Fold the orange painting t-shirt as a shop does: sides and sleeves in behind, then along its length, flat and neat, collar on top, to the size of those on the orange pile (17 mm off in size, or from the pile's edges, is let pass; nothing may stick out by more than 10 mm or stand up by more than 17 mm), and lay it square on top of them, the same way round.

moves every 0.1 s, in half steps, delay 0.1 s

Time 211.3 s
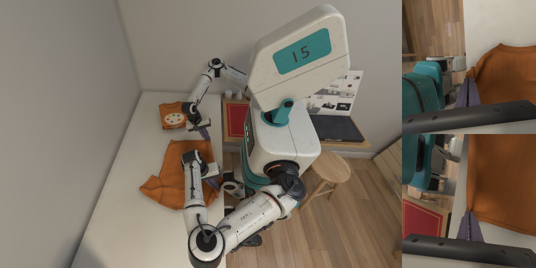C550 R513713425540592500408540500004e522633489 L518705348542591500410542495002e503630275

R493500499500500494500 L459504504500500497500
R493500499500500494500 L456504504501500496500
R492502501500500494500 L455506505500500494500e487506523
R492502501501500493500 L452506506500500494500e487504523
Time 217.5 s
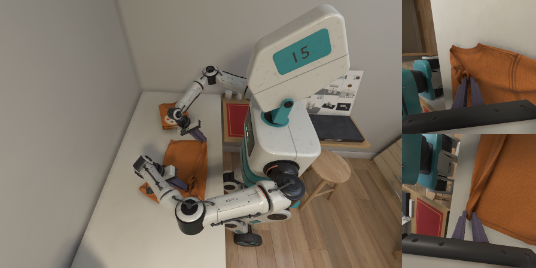C550 R507716425557582500418557500027e515639480 L482714350557582500418557495021e493641297

R494494500 L494492500
R493492499 L494492500
R489488501 L487488499500500503500
R483482501500500503500e497482495 L479482500500500506500
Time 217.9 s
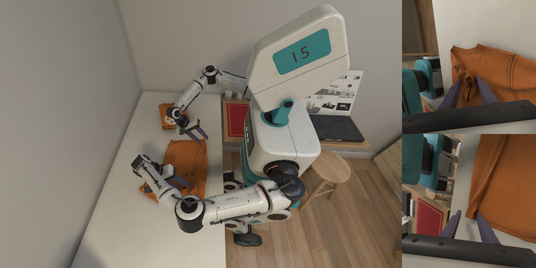C550 R505714425557582500418557500048e515638479 L480712350558582500418557494048e493640298

R476478500499500507500 L475478502499502507500
R472474499501500508500 L473474500501502508500e498478509
R469474499501500511500 L474474499501500511500e501470499
R466472496501500514505 L479474497501500514504e502472491
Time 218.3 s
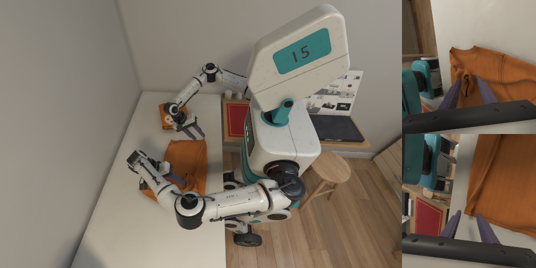C550 R500709425553585500415553500048e514634478 L475707350552585500415552495048e492637299

R465470491501500517500 L483474493501502517500
R462470482500500518509 L484474488502504518509
R462472474500502521500 L486476485503506521500
R460474470500502524505 L488478481503508524514
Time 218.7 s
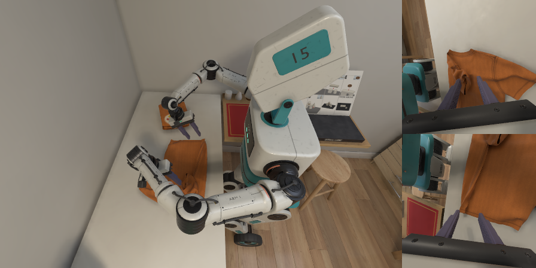C550 R492702422541591500409541500057e514630477 L471701348540591500409540498057e494631295

R461476465502502525500 L492480479503508524500
R460480464502502525505 L493482478503508524504
R463486467501502523500 L495486479503508521500
R463490467500502521504 L496490480501508520505
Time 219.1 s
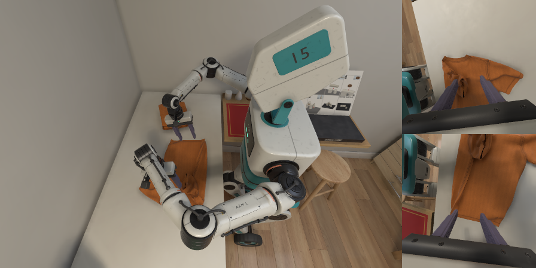C550 R482697414521598500402521502067e513624473 L469697343521598500402521505066e499625283

R464492468500502518500 L497492479501508520500
R468492469500502518505 L497492479502508518505
R471494469498502517500 L499494480501506514500
R476496473501502514500 L499496483501506511500e517490475
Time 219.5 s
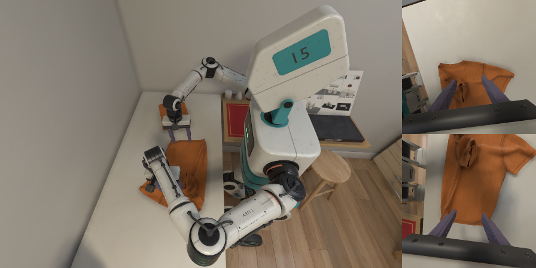C550 R475695406507600500400507504076e511622469 L468695338507600500401506511076e504623275

R479498479501502511500 L499498486501506511500
R483500483499502510500 L501500487501504508500
R491502489 L501500493499502504500
hold
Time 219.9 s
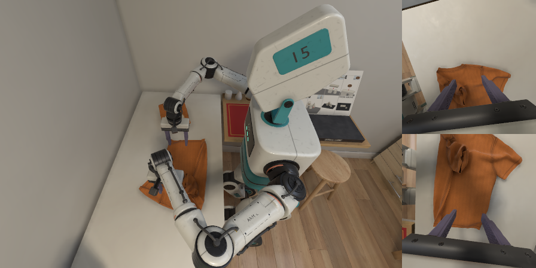C550 R471695403500600500400500505076e510621467 L468695336500600500401500514076e506622272

hold
hold
R500506500 L500506500
R500512500 L499514499
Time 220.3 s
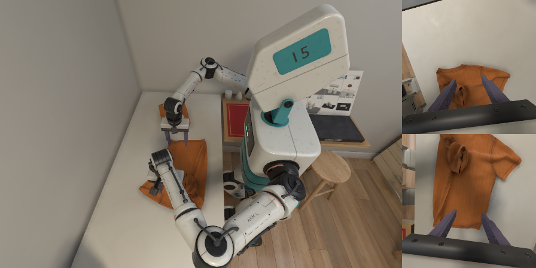C550 R471695402500600500400500505076e510621467 L468695336500600500401500514076e506622272

R500522500 L500522500
R500530500 L499530501
R500538500 L499538501
R500544500e496512496 L499544501
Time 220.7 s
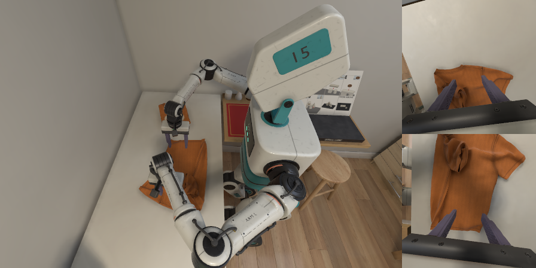C550 R471701403500600500400500505076e509623467 L468701336500600500401500514076e506624272

R500548500 L499548501
R500546500 L499548501
R501548501 L500546500
R500544500 L500544500e496510504
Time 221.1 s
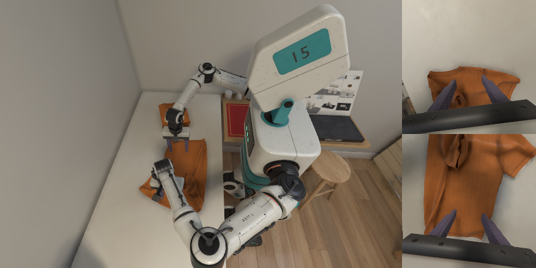C550 R471711403500600500400500505076e508627466 L468711336500600500401500514076e504628272

R500540500 L500540500e496508504
R500532500 L500532500
R500524500 L500524500
R500516500 L499516499
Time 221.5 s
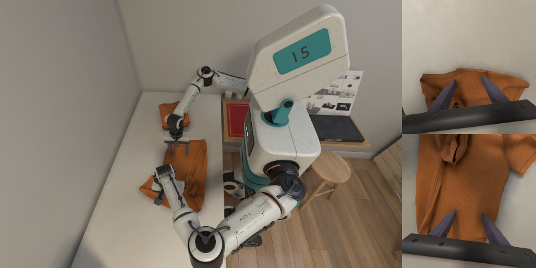C550 R471719403501600500400501505076e508632465 L468719336500600500401500514076e503631273

R500508500 L500508497
L498502496
L498502493500498500500
R500504503 L499502489500496500500
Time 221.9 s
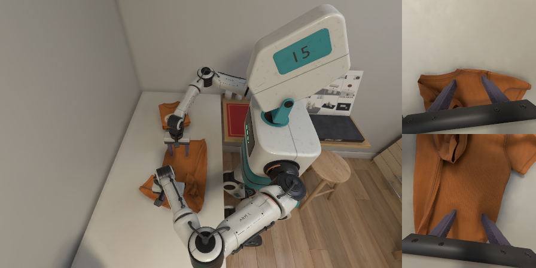C550 R471721403500600500400500505076e507632465 L467721336500600500401500514076e503632273

L499502489
L499502489500498500500
R500504503 L499502486500496500500
L499502486
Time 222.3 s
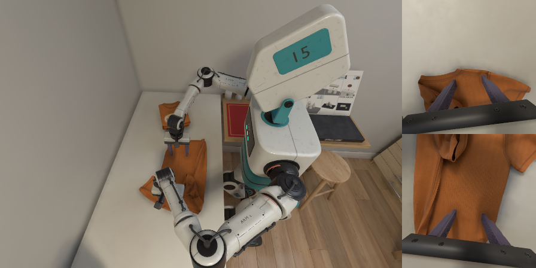C550 R471720403500600499400500505076e508632465 L467721333500600500401500512076e504633272

R502504504 L498502487500498500500
L497502489500498500500
L498502490
L499502492500498500500
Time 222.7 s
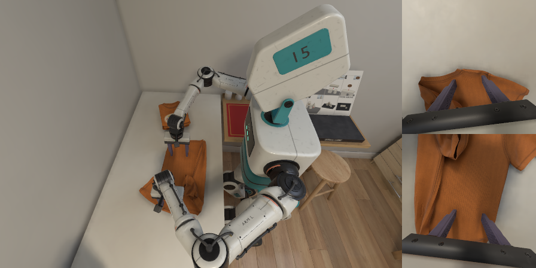C550 R471720403500600499400500505076e508632466 L467721331500600500400500510076e506633269

hold
hold
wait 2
R500492503 L500492500
R502482504 L500480500
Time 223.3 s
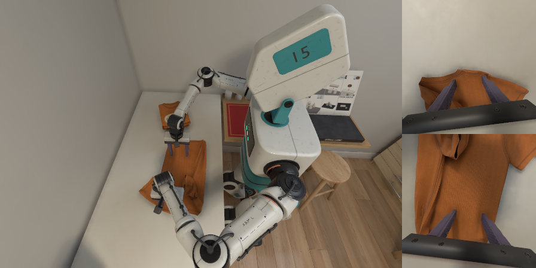C550 R471720403500600499400500505076e508632466 L467720330500600500400500509076e506633269

R500474503 L499472501
R501468501 L501468501
R509468505 L505466507
R521468513500500497496 L508464515500502500496
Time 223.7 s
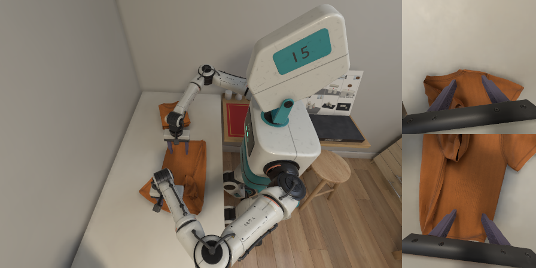C550 R472714404500600500400500505076e509629467 L467714330500600500400500509076e507630268

R534468522500500494500 L513464525499504499500
R546470530501500493493 L519466533499504499492e490474520
R554476535501500493500 L524472540500504500500e490478520
R559482536501500493500 L525478541500506500492
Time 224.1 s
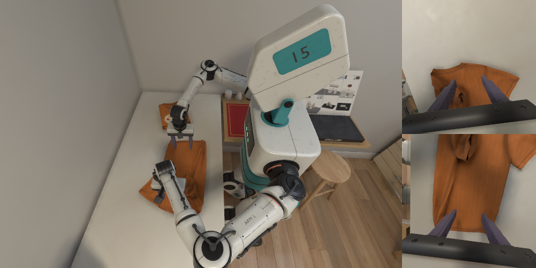C550 R478708408503600500400503505076e512626473 L470707335500600500401500511073e506627271

R556490536499500492496 L524486540500506500500
R553496534499500492492 L521494537500504500496
R550500534501500493500 L519498533
R549500533501500493497 L520500531500502500497
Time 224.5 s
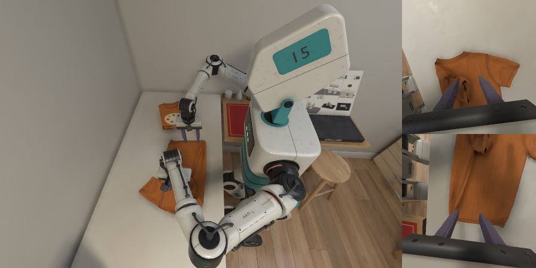C550 R492706417509600499400509505061e520625485 L476704345500600500401500515061e503624277

R546500530e527494527 L519500530
R541500526501500496496 L516498527501502499496
R538500523501500496500 L514498523501502499500
R532500521500500494500 L511500521500502500500
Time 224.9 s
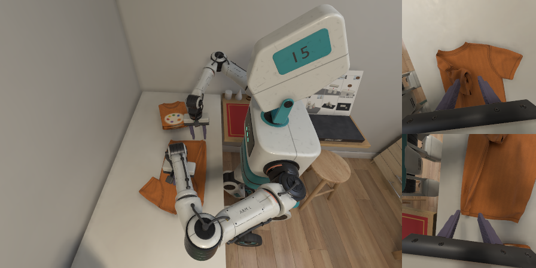C550 R502706424512599500401512505054e527625491 L480704351500600500401500516054e500624281

R525500517 L509502516
R519500514 L508502512
R510500506 L505500507
hold
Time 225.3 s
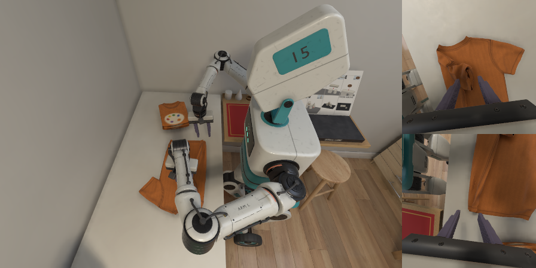C550 R507706427513599500401513505054e530625494 L481704354500600500401500517054e499624283

R500500500
hold
L501500499500502500526
R498502496 L504504496500504500500
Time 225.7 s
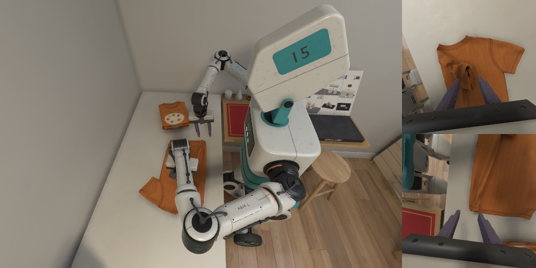C550 R507706427514599500401514505054e530625494 L482704355500600500402500517054e499624283

R497506492 L509508492500506500500
R498506490 L512512489500508500500e505500488
R498508490500500503500 L511514488500508500500e505500488
R495510490 L511516491500508500500e504504490
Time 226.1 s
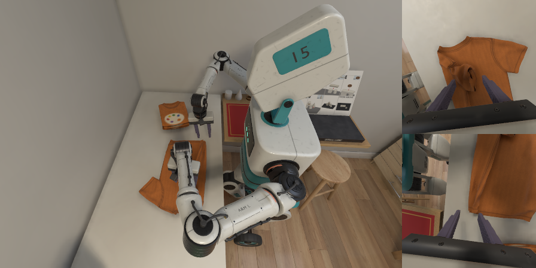C550 R507707425513599500401513505054e529625493 L484706353500600500403500523080e500624281

R494510492500500503500 L509518492500508500500
R493512493 L505520494500508500500
R491514495500500503500 L504522496500508500500
R490516496500500506500 L501526499500506500500
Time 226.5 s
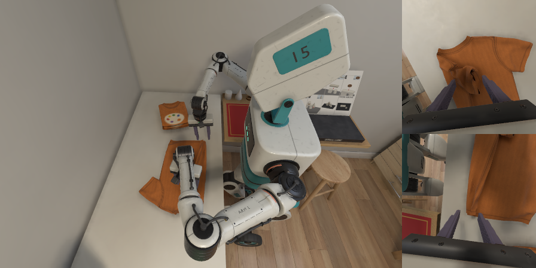C550 R506709424512599500401512505054e527626492 L485710351500600500404500528080e501626280

R489520498 L497530500500506500500
R486520498499500504500 L496528502
R481518497499500504500 L492522503500504500500
R480514498500500506500 L488514505
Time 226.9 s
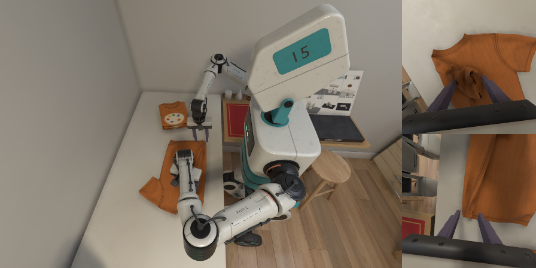C550 R502714423508600500400508505054e525628490 L484716351500600500406500533080e499630281

R482512500 L481508507500502500500
R480510498500500503500 L471504509
R477508499500500503500 L464502513500502500500
R477506499499500504500 L461502514
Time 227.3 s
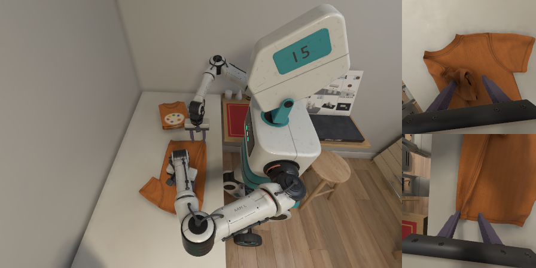C550 R498716423506600500400506505054e524629489 L479718353500600500406500534080e498631283

R477504499 L461502514e491496522
R476504500500500503500 L462500512
R477504499500500503500 L464500513
R477502499500500503500 L467502513
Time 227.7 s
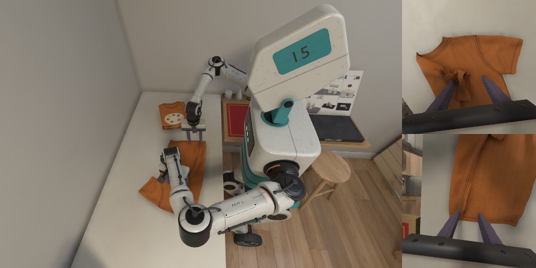C550 R493717423503600500400503505054e523630488 L471718356500600500406500534080e496631288

R476502500502500504500 L467500513
R476502500 L465498512
R476502497500500503500 L465500512
R474502499e492496491 L468500512
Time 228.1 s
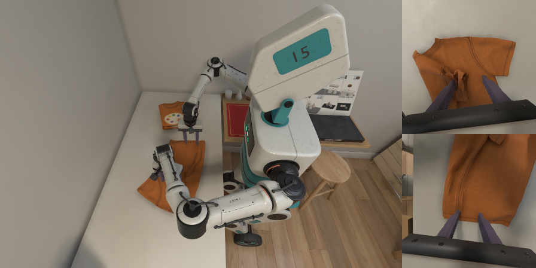C550 R487718422501600500400501505054e520631486 L462718359500600500406500534080e494633294

R474500499499500501500e494494492 L468500512
R472496499 L467496510501498501500
R470494498 L468492509501496501500
R473492497 L471490506500494500500
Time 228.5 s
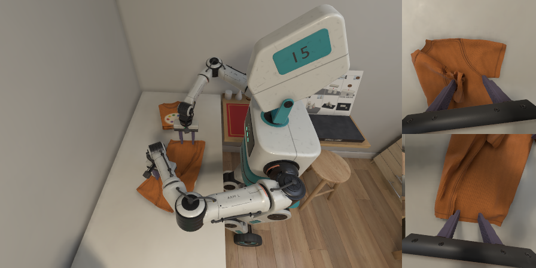C550 R481717422500600500400500505054e519630484 L456717361500600500406500533080e493634297

R477492499 L475488504499494501500
R480488498 L480486501
R483484498 L483484501501496501500
R486482498 L484482500500494500500
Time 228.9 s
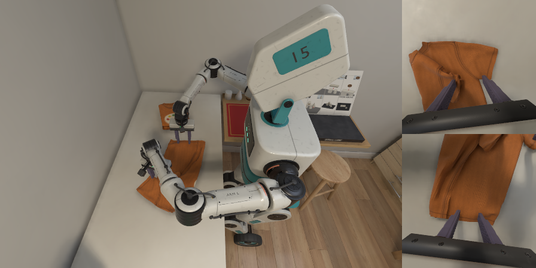C550 R476715421501600500400501505054e517630482 L451715362500600500405500530080e492633301

R486480498 L486480498500494500500
R487478499 L489478498500494500500
R489476498 L490476496500494500500e500482506
R491476498 L491476498500496500500
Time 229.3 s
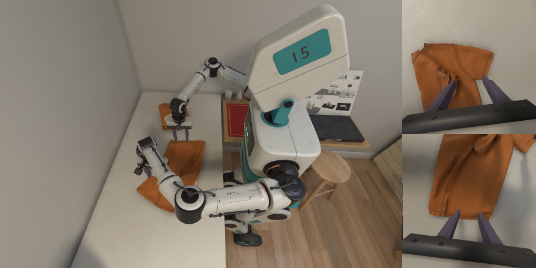C550 R474710421500600500400500505054e517628481 L448710361500600500403500525080e492632302

R493476499 L493476496500496500500
R496476499 L496478496500494500500
R496478499 L497478495
R499486499 L500486497500498500500
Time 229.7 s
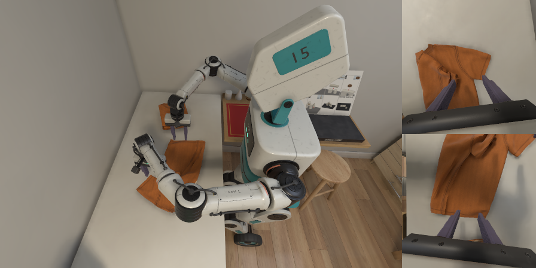C550 R472704421500600500400500505054e517625480 L447704360500600500402500521080e493628302

R500496500 L500496500
hold
hold
L507502498500498500486
L514502496500496497472
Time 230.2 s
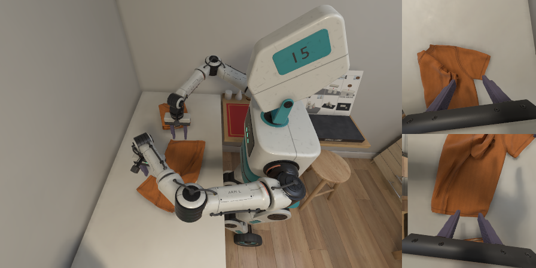C550 R472704421500600500400500505054e517625480 L447704360500600500402500521080e493628301

L521500495500494494500
L527500494501492490464
L529504494499492489500
L529508494498492487500
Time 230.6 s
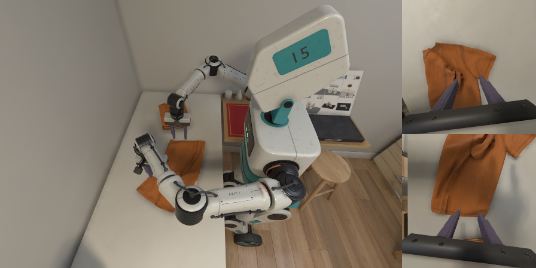C550 R472704421500600500400500505054e517625480 L452704359506600500401505516044e493628299

L525512493499492486500
L521516495499492486500
L515516495498494490500
L510514498500496494500
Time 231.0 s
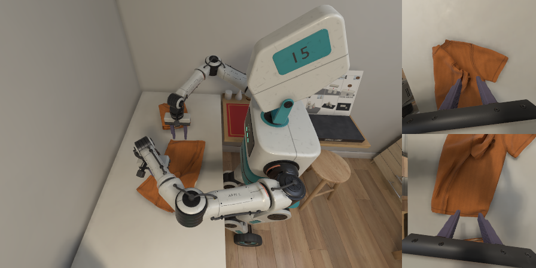C550 R472704421500600500400500505054e517625480 L457706358514599500402514510044e493630299

L506508500500498497500
hold
hold
hold
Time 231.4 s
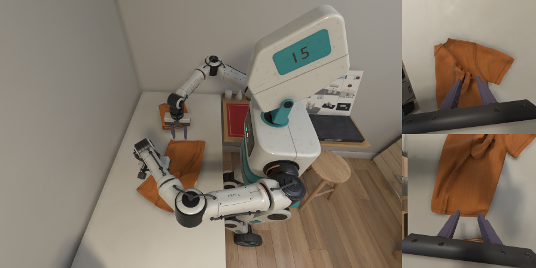C550 R472704421500600500400500505054e517625480 L458708358517599500402517508044e493632299

L497502500500504500486
L496504502500508500500
L494506500500512500500
L493510502497516500500
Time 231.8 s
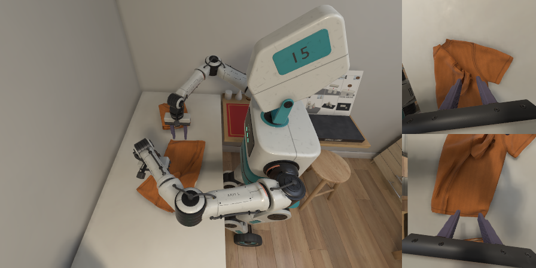C550 R472704421500600500400500505054e517625480 L458709358517599499402517513044e492632300

L493516502497516500500e497502519
L493520502499514501500e497500516
L493522502500512500500e499506510
L497524500500506500500e499514504
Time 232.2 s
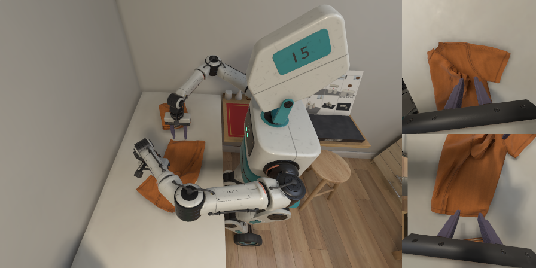C550 R472704421500600500400500505054e517625480 L456712358517598496404517524030e492633304

L500524500
L503524500
L501518499
L501512499500500500495
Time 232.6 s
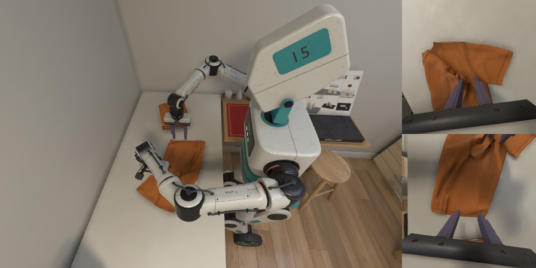C550 R472704421500600500400500505054e517625480 L456718358517598496405517525030e492636304

L503508500
L506504500500500500490
hold
L504500498500500500490
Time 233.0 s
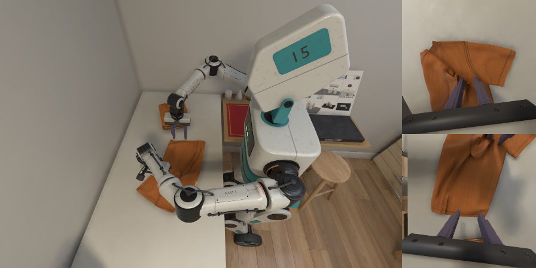C550 R472704421500600500400500505054e517625480 L457719358517598496405517525023e492637304

L505500497500500500495
L505500497500500500490
L506502500
L506502500500500500490
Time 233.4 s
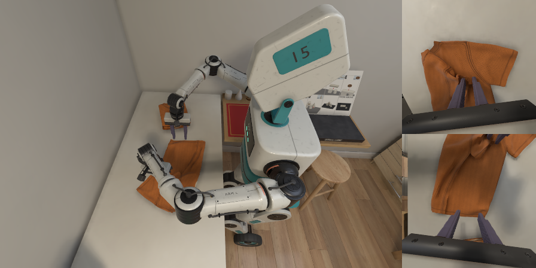C550 R472704421500600500400500505054e517625480 L458719358517598496405517525011e492637303

L506502500500500500497
L504500498
L504500498
hold
